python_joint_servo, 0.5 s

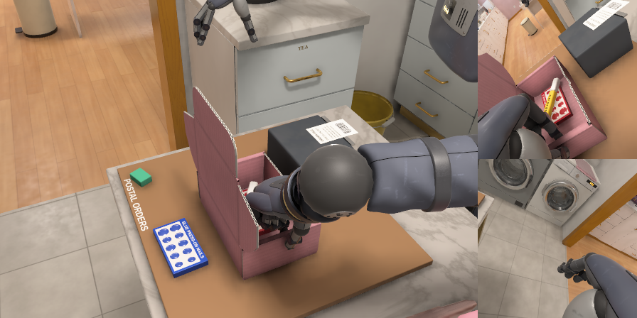R joints 81 27 -69 100 -130 93 -116, 592 -71 147, 0 0 -100, 100 0 0, 96, tips 15 -12 123, 21 106 124, 4 106 125, -13 107 122, -28 104 102. L joints 88 73 -91 74 125 -73 -72, 525 446 73, 0 0 -100, -39 92 0, 0, tips 15 -36 124, 16 -55 125, 6 -44 66, -10 -41 58, -22 -40 53. Torso joints 630. Base. Camera 607 882 574, -3 -78 -63, -100 5 -2
right.servo_j([1.408, 0.471, -1.199, 1.744, -2.272, 1.628, -2.027])
right.gripper.move(0.096)
right.move_thumb(0.015, -0.012, 0.123)
right.move_index(0.021, 0.106, 0.124)
right.move_middle(0.004, 0.106, 0.125)
right.move_ring(-0.013, 0.107, 0.122)
right.move_little(-0.028, 0.104, 0.102)
left.servo_j([1.534, 1.266, -1.591, 1.289, 2.182, -1.276, -1.255])
left.gripper.move(0.000)
left.move_thumb(0.015, -0.036, 0.124)
left.move_index(0.016, -0.055, 0.125)
left.move_middle(0.006, -0.044, 0.066)
left.move_ring(-0.010, -0.041, 0.058)
left.move_little(-0.022, -0.040, 0.053)
torso.move(0.630)
base.move(0.000, 0.000, 0.000)

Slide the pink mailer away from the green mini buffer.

right.servo_j([1.408, 0.471, -1.199, 1.745, -2.273, 1.629, -2.027])
left.servo_j([1.505, 1.457, -1.564, 1.369, 2.180, -1.259, -1.239])
left.move_thumb(0.017, -0.053, 0.118)
left.move_index(0.019, -0.039, 0.118)
left.move_middle(0.006, -0.045, 0.064)
left.move_ring(-0.010, -0.042, 0.056)
left.move_little(-0.022, -0.041, 0.052)
